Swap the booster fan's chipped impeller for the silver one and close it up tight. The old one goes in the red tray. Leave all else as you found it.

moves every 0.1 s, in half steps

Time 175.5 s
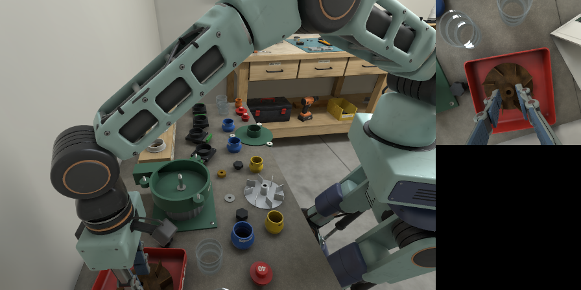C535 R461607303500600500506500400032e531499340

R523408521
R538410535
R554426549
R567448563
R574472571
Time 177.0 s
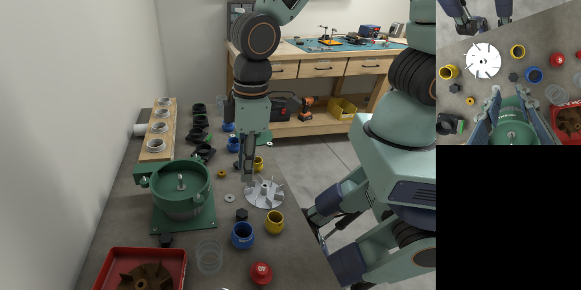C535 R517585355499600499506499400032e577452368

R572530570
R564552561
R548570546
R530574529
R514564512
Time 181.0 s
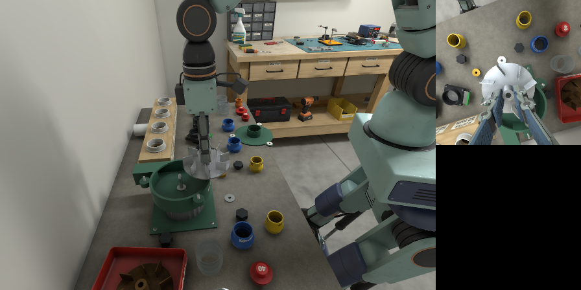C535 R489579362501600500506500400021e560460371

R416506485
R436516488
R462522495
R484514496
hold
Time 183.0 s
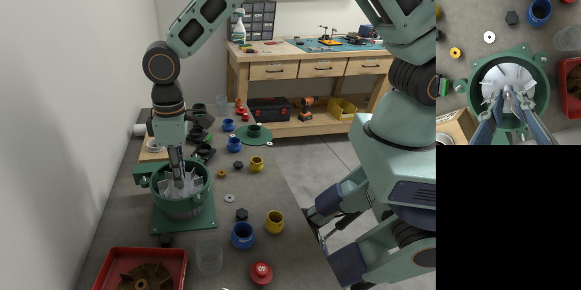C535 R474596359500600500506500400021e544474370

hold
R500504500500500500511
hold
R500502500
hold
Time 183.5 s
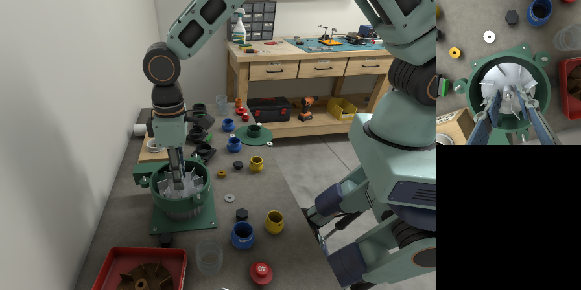C535 R474596359500600500506500400032e544474370

R500488500
R500468500
R514452503
R538446508
R565454512500500500512
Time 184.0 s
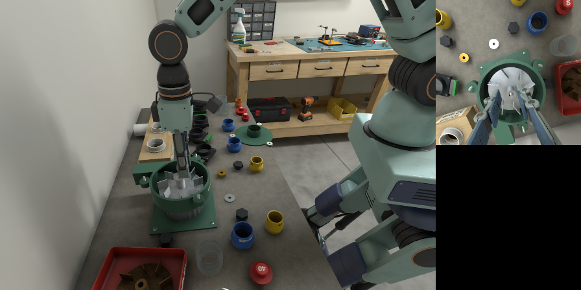C535 R479586360499600500506500400032e550468371

R584474515
R592494517
R594506518
R581530513
R557562511
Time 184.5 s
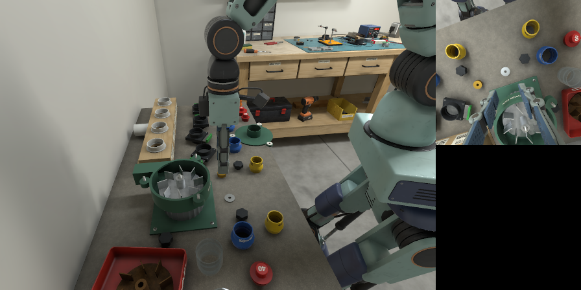C535 R503589364499600500506500400044e566457372

R532584507
R516588504
R509578500
R504560500
R502538501
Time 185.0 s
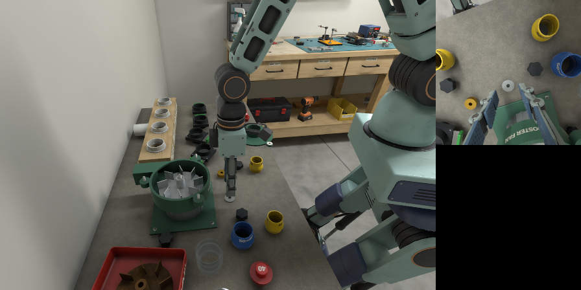C535 R506609365500600500506500400044e554465372

hold
R500502500
hold
hold
R500516500
R500534500
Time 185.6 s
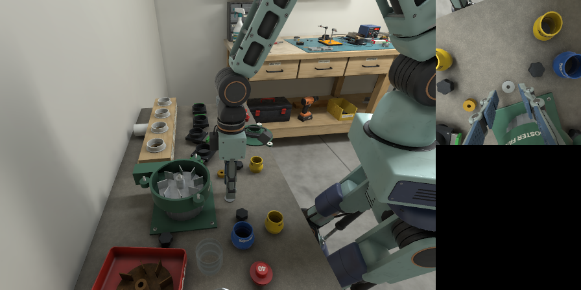C535 R506611365500600500506500400044e552467372

R498540499
R498534499
R500524500
R500514500
R500504500500500500500
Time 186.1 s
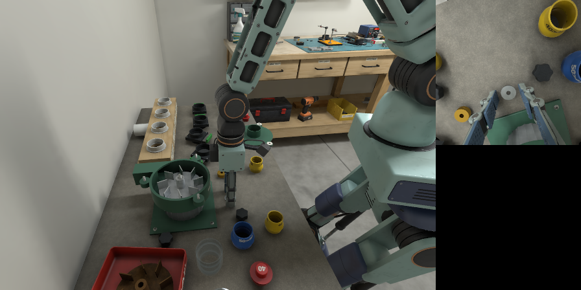C535 R506619365500600500506500400044e546471371

R500504500
hold
hold
R500504500500500500460
R500504500500500500490
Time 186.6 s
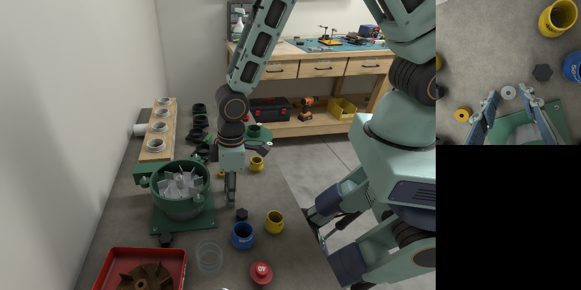C535 R506619365500600501506501400040e546471371

R500504500498500499490
R499504502498500499464
R500504500
hold
hold
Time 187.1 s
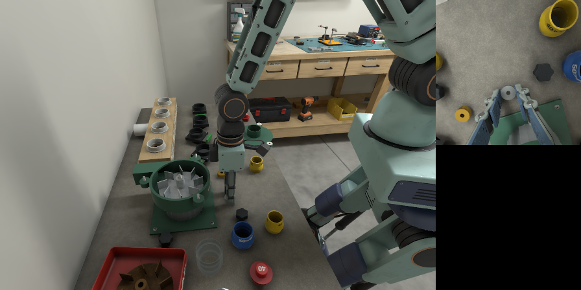C535 R506619365500600500506500400028e546471371

hold
R499492497
R499470497
R498442499
R500420500
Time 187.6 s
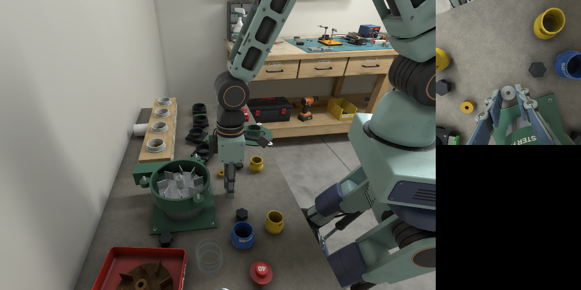C535 R506610365500600500506500400028e551467372

R496410500
R489404499
R478406496
R460412491
R436438488
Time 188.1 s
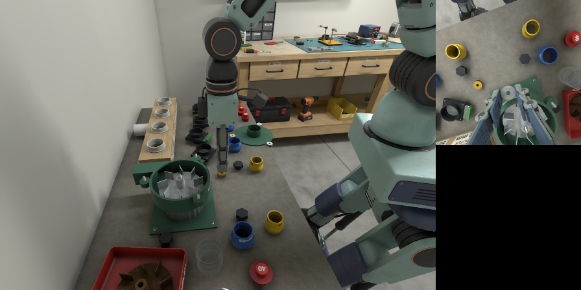C535 R499585364500600500506500400028e565458372

R414470484
R403496483
R405506484
R424512487
R447518489
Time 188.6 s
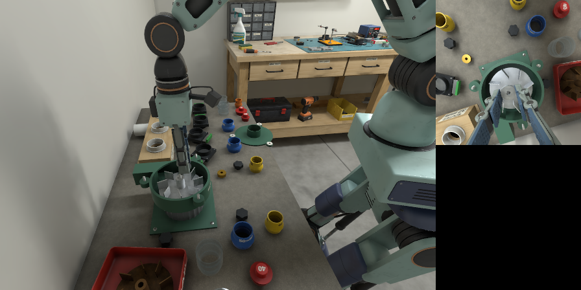C535 R478585360501600500506500400028e550468371

R470518494
R487510498
hold
hold
hold
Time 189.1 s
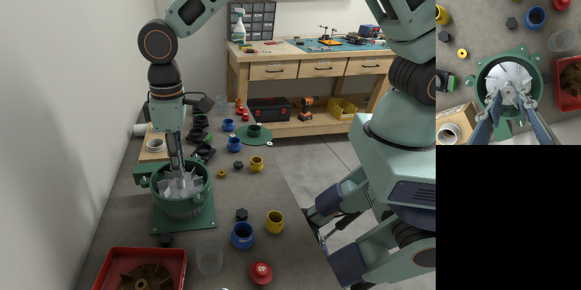C535 R474587359500600500506500400028e547470370

R501506498
R501512498
R501516498
R500516500
R500516500
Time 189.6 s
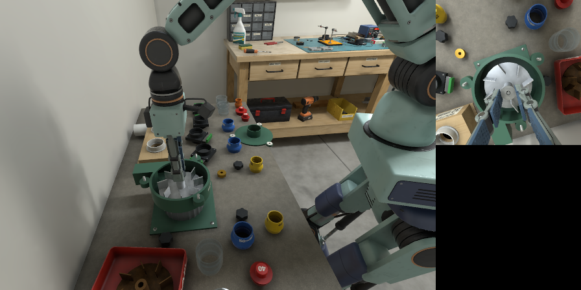C535 R474590359500600500506500400028e546472370

R500518500
R500512500
hold
hold
R500502500500500500516
hold
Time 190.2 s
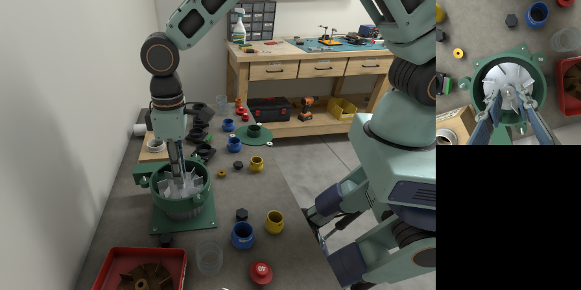C535 R474592359500600500506500400028e545472370

hold
hold
hold
R500500500
R500488500500498500500
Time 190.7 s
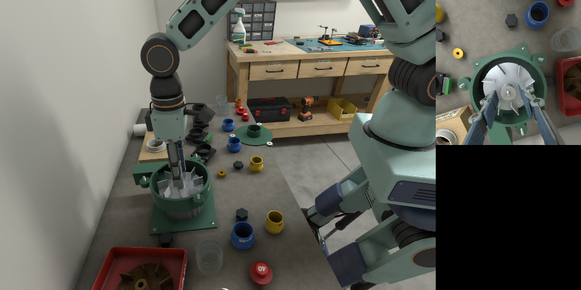C535 R474592359500600500506500400044e545472370

R502466501
R514454516500488500500
R535458542500472500500
R554474563500462500500
R564490572500460500500
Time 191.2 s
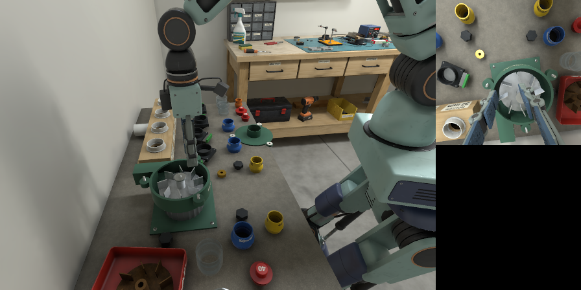C535 R483583369499600500528500404044e554465375

R567500576500460500500
R568504579500460500500
R563522572501462498500
R551550559501462498500
R532576538501460498500
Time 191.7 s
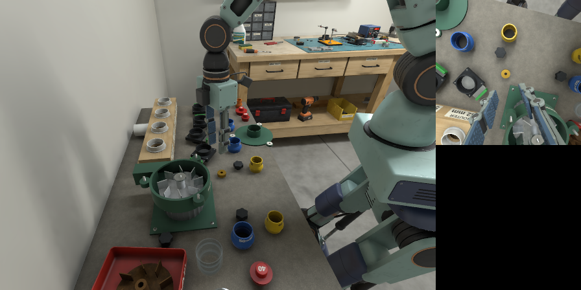C535 R499591387500600500561500421044e564460385

R518588522501460498500
R509582509500468500500
R505564503500484500500
R502540501
hold
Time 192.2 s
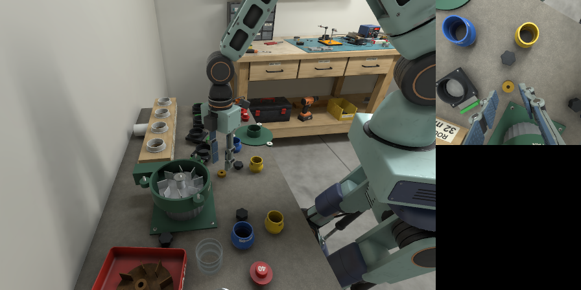C535 R501608389500600500575500434044e554468390

hold
hold
hold
R500522500
R500542500
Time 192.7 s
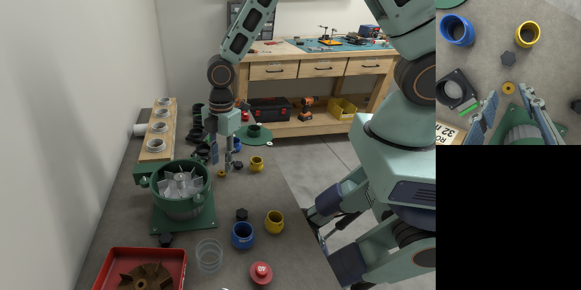C535 R501611389500600500575500434044e553469390

R498546499
R500536500
R502520501
R500506500
hold
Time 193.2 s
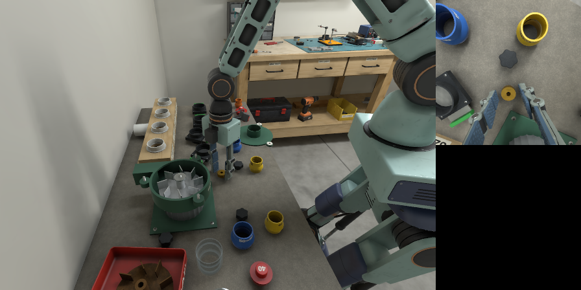C535 R501617389500600500575500434044e548474391

hold
R500500500500500500460
R500500500500500500460
R500500500500500500460
R500500500500500500463
hold
